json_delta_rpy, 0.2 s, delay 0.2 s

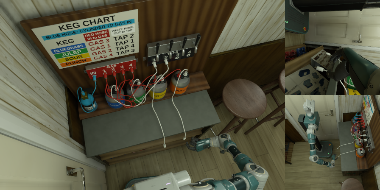R 365 -311 736, 58 52 -62, -61 79 9, 36, tips 15 21 124, 24 72 125, 6 72 125, -10 40 66, -22 39 60. Base. Camera 129 40 2057, 42 -5 -91, -11 -99 0

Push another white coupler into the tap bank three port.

{"arm": {"position": {"x": 10.4, "y": 6.5, "z": -14.6}, "rotation": {"roll": -0.2, "pitch": -0.7, "yaw": 0.0}, "grip": 0.38}}
